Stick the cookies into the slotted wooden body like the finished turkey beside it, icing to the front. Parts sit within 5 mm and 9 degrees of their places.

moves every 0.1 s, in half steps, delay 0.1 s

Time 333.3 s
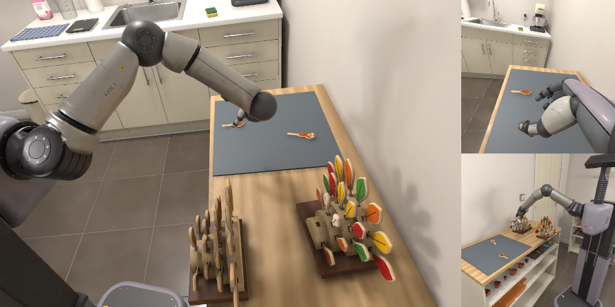C542 R492638445444579526543500590028t513512605i512567605m506536562r491534555e450561414

B562516500
B557515500
B550514500
B541511500
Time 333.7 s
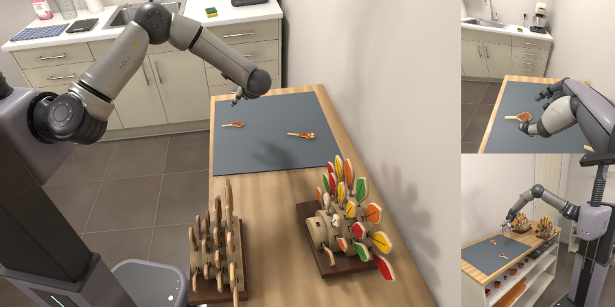C542 R492638472444579526543500590028t513512605i512567605m506536562r491534555e449561439

B532509500
B522506500
B512503500
hold
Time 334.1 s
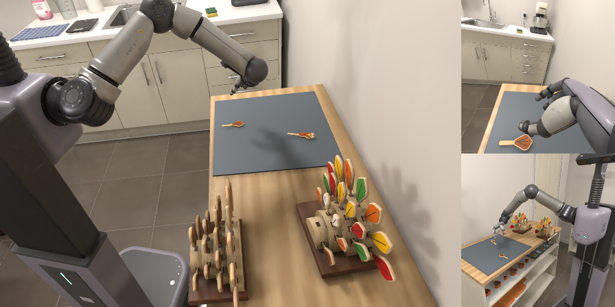C542 R491638485444579526543500590028t513512605i512567605m506536562r491534555e449561450

hold
hold
hold
hold
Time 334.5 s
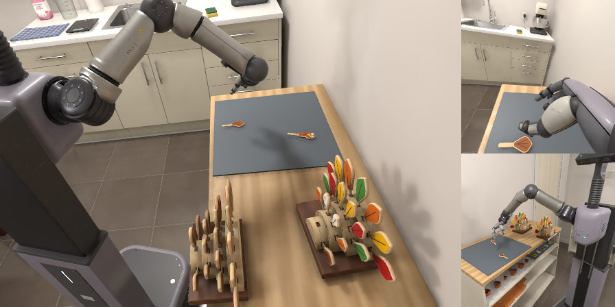C542 R491638484444579527543500590028t513512605i512567605m506536562r491534555e449561449

hold
hold
R498500499
R496510498
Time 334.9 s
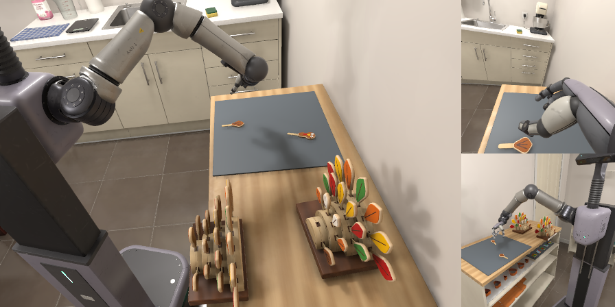C542 R491638485444579526543500590028t513512605i512567605m506536562r491534555e449561450

R496526498
R497548496
R498566495
R496582494
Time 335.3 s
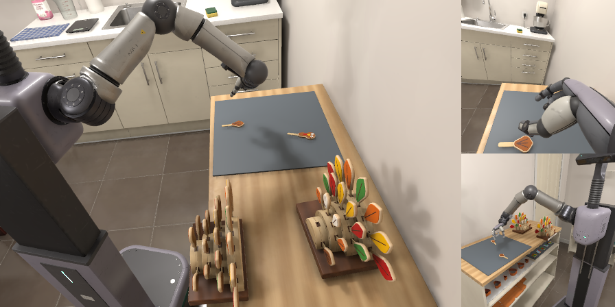C542 R491643484444579526543500590028t513512605i512567605m506536562r491534555e451564450

R496592494
R496590494
R496580494
R497562496
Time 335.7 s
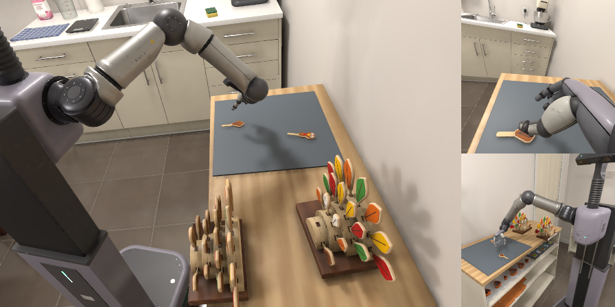C542 R491657484444578526542500591028t513512605i512567605m506536562r491534555e456574450

R496548498
R496528498
hold
hold
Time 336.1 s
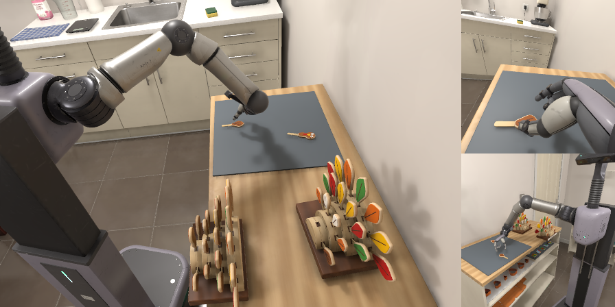C542 R491665483444579526543500590028t513512605i512567605m506536562r491534555e457578450

R498500499
hold
hold
R501518498
R503538495498500499500
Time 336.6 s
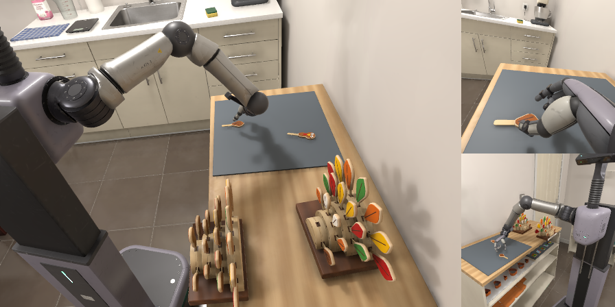C542 R491666483444579526543500590028t513512605i512567605m506536562r491534555e458579450

R503548495
R503544495
R501532498
R498522499
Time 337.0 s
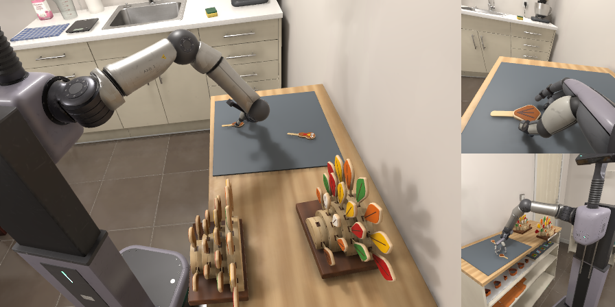C542 R492673482444579526543501591028t513512605i512567605m506536562r491534555e459585450

R497512501
R498506499
hold
hold
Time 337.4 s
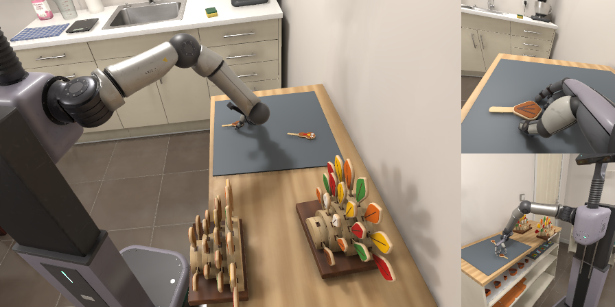C542 R492675482444579526543500590028t513512605i513567605m506536562r491534555e460586450

hold
Rt500505500i500495500
hold
Rt500505500i500495500
Rt500505500i500494500
Ri500494500
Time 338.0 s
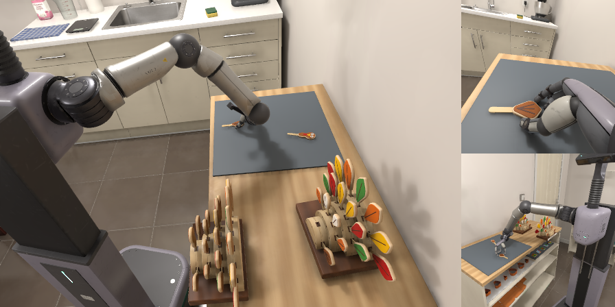C542 R492675482444579526543500590021t513516605i513563606m506536562r491534555e460586449

Rt499504500i500494500
Ri500496499
Rt500507498i501492498m500500498r500500498
Rt500512497i501488497m500500497
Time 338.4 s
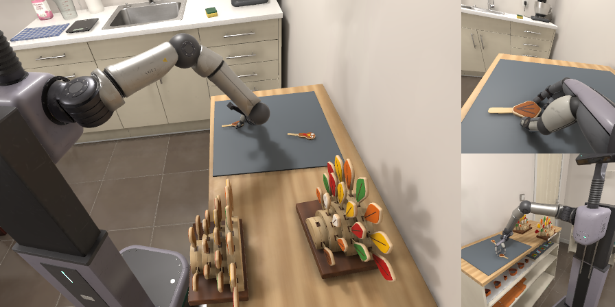C542 R492675482444579526543500590019t513517605i513561605m506536562r491534555e460586449

Rr500500497
R497500501t500509499i500492499m500500497
Rt501509498i501491498m500500497r500500498
Rt501511498i501490498r500500498
Rt501512497i502488497m500500497r500500498
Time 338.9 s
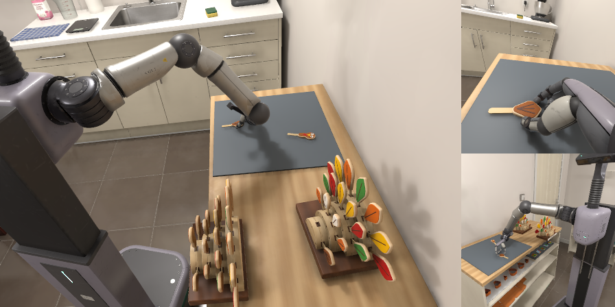C542 R492675482444579526543500590018t513518604i513560605m506536557r491534552e460586450

Ri501489498r500500498
Rm500500497r500501498
Rr500501498
R498494499
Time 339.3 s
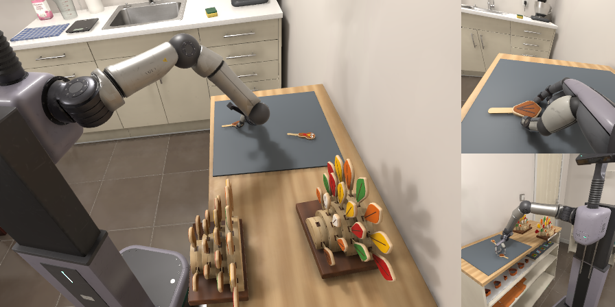C542 R492675482444579526543500590017t513518604i513560605m506537554r491535549e460586450

R498488499t500511498m500501499r500501498
R497476501t500509499i501490498
R497462501t500505500i501493499r500501499
R497452501t500505499i501494499m500500501r500500501
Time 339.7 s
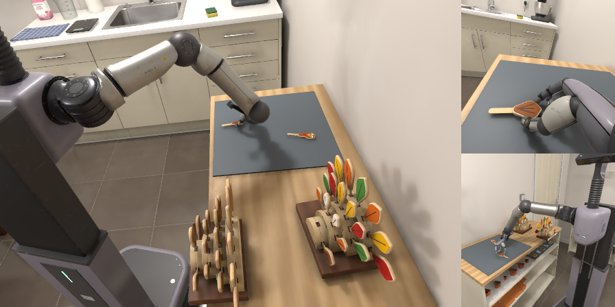C542 R492672483444579526543501590018t513518605i513561605m506537553r491536547e459584450

R497444496m500500502
R498436486496494494500i500495499r500499502
R498432468492488485500m500500502
R499438448485480472500i501494499
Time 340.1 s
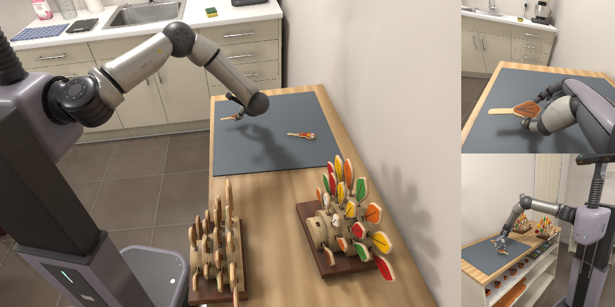C542 R492663481446581523541501591019t513518604i512561605m506537555r491535549e456576451

R499448430479474461500t501507499i501493499e464436509
R503458414474468453500t501508499i501491499m500500499r500501499
R509464402471466450500t501510498i501490498m500500498
R516464392471464450500t501511498i501489498r500501498
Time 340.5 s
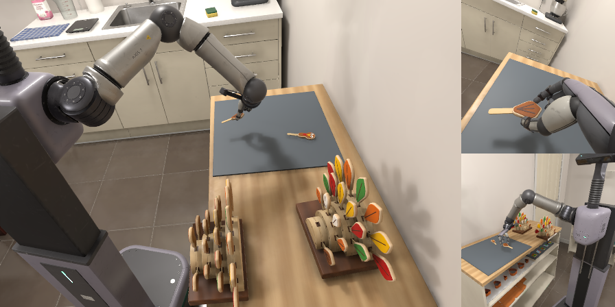C542 R493656468465593505526505596018t513518604i512560606m506537555r491536549e451566452

R523464384471464450500t501512498i502488497m500500498
R528466378471464452500
R533468376472466453500
R537470373472466453500
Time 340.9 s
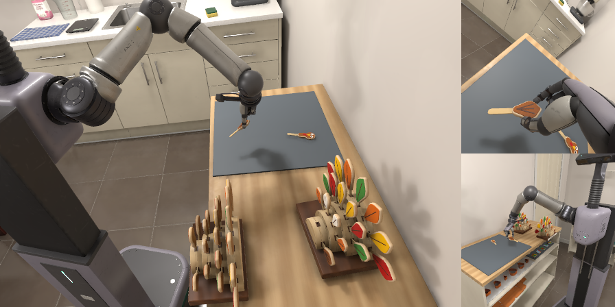C542 R499651448493599486510515598018t513518605i513560605m506537553r491536547e447562453

R540470375474468453500
R543472374472468453500
R545474375472468453500t501511498i501491498m500501500e515488474
R548478374472466453500t501510498
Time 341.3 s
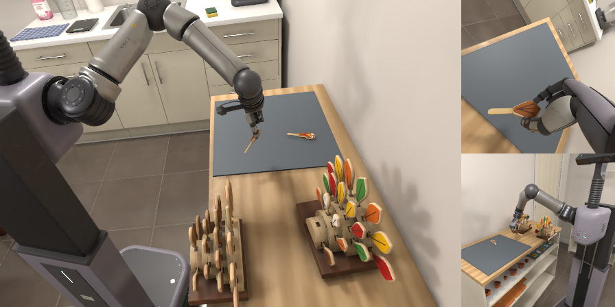C542 R507647427522594473498528596018t513518605i513560605m506537553r491536547e448560450

R549480377472466453500t501509498i500493498
R549486379471466452500t501507499i500494499
R551490385470464449500t501506499i500495499m500499501r500500501
R549496393470464449500t501505499m500499502
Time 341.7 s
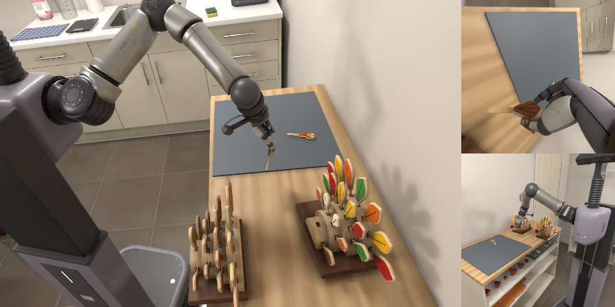C542 R516644407551579467490544589019t513518604i512561605m506538553r491536547e452559444

R548504401470464449500t500505499r500499502
R546522409471466450500m500500502
R544540417472468453500
R539560430478476464500t500506499i501494499
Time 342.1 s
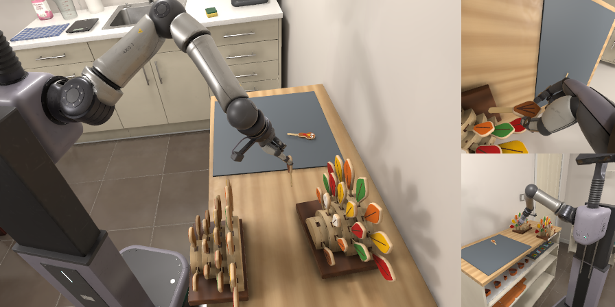C542 R525646392576556468488560579019t513518604i512561605m506537555r491535549e459563436

R532574445485484477500t500507499i501493499
R522576464t500508499i501491499m500500499r500501499
R514568480t500510498i501490498m500500498
R506554492t500508498i501491498r500501498
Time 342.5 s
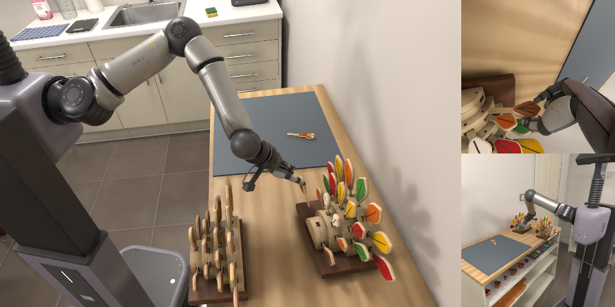C542 R530657385584546471489566574018t513518604i512560606m506537555r491536549e466571428

R504538497t500505499i501495499r500500499
R500522500m500500501r500499501
hold
Rm500500502
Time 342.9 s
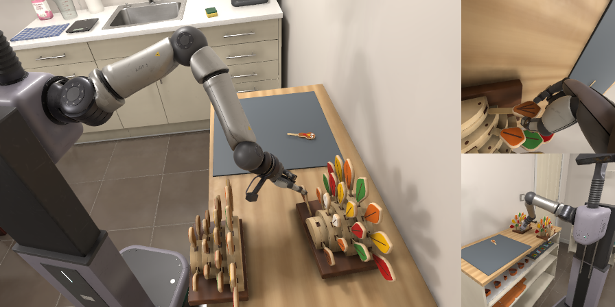C542 R531663384584546471489566574019t513518604i513561605m506537555r491535549e468574426

hold
hold
R500500500503500499500
hold
R499500497
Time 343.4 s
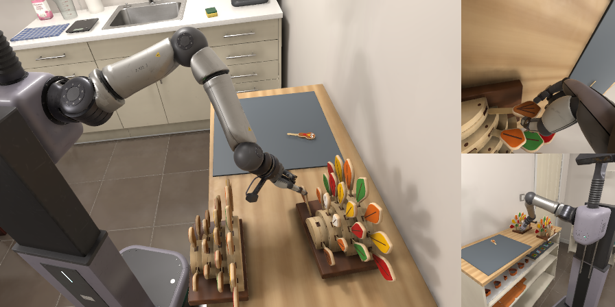C542 R531663384584546471490566575019t513518604i513561605m506537556r491535549e468574426

R500500496
R499502493
R500502491
R499502493
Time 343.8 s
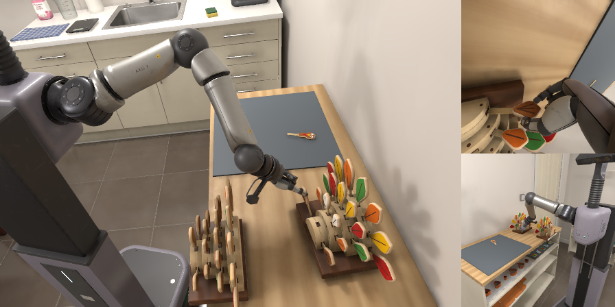C542 R531663383584546471490565575019t513518604i513561605m506537556r491535549e468575425

hold
hold
hold
R499500493500502500500
R501504485
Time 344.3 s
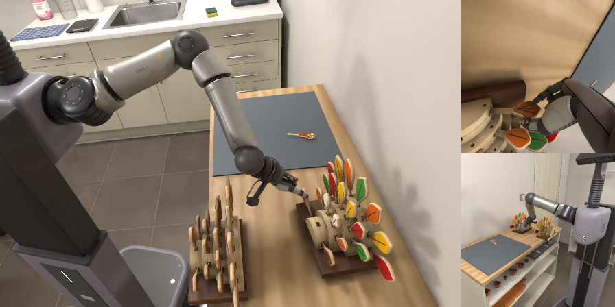C542 R531664382584546471490565575019t513518604i513561605m506537556r491535549e469575424

R502506479
R500506478
R500504482
R499502488t501504499i500496499
